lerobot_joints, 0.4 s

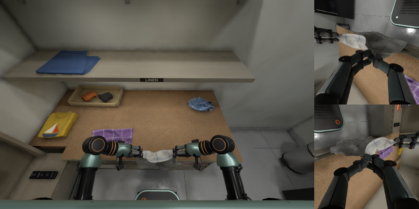R joints -19 6 127 48 -96 -71, 324 -96 968, 7 67 -73, 8 73 68, 0, tips 0 -7 145, 12 1 145, -12 4 146. L joints -19 2 127 44 -97 -72, 324 85 968, 9 -67 -73, -10 73 -68, 0, tips 0 12 143, 12 3 144, -12 5 144. Torso joints 836. Base. Head 0 50. Camera 129 0 1593, 64 0 -77, 0 -100 0
{"right_j1.pos": -18.7, "right_j2.pos": 5.8, "right_j3.pos": 126.5, "right_j4.pos": 48.1, "right_j5.pos": -96.3, "right_j6.pos": -71.0, "right_grip.pos": 0, "right_thumb_x.pos": 0.0, "right_thumb_y.pos": -7.0, "right_thumb_z.pos": 145.1, "right_index_x.pos": 11.5, "right_index_y.pos": 0.8, "right_index_z.pos": 144.5, "right_middle_x.pos": -11.5, "right_middle_y.pos": 4.4, "right_middle_z.pos": 146.3, "left_j1.pos": -19.4, "left_j2.pos": 2.0, "left_j3.pos": 127.0, "left_j4.pos": 44.5, "left_j5.pos": -96.9, "left_j6.pos": -71.6, "left_grip.pos": 0, "left_thumb_x.pos": 0.0, "left_thumb_y.pos": 11.6, "left_thumb_z.pos": 143.3, "left_index_x.pos": 11.5, "left_index_y.pos": 3.1, "left_index_z.pos": 143.8, "left_middle_x.pos": -11.5, "left_middle_y.pos": 4.7, "left_middle_z.pos": 143.8, "t1.pos": 836.0, "forward.pos": 0.0, "left.pos": 0.0, "turn_left.pos": 0.0, "pan.pos": 0.1, "tilt.pos": 49.9}

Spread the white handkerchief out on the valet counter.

{"right_j1.pos": -15.6, "right_j2.pos": 2.8, "right_j3.pos": 120.5, "right_j4.pos": 42.8, "right_j5.pos": -96.3, "right_j6.pos": -74.8, "right_grip.pos": 0, "right_thumb_x.pos": 0.0, "right_thumb_y.pos": 17.6, "right_thumb_z.pos": 130.3, "right_index_x.pos": 11.5, "right_index_y.pos": -14.8, "right_index_z.pos": 136.0, "right_middle_x.pos": -11.5, "right_middle_y.pos": -14.2, "right_middle_z.pos": 135.9, "left_j1.pos": -16.2, "left_j2.pos": -0.2, "left_j3.pos": 120.8, "left_j4.pos": 39.7, "left_j5.pos": -96.3, "left_j6.pos": -75.1, "left_grip.pos": 0, "left_thumb_x.pos": 0.0, "left_thumb_y.pos": -7.2, "left_thumb_z.pos": 133.5, "left_index_x.pos": 11.5, "left_index_y.pos": 16.0, "left_index_z.pos": 136.2, "left_middle_x.pos": -11.5, "left_middle_y.pos": 18.6, "left_middle_z.pos": 135.5, "t1.pos": 836.0, "forward.pos": 0.1, "left.pos": -0.1, "turn_left.pos": 0.0, "pan.pos": 0.1, "tilt.pos": 49.9}
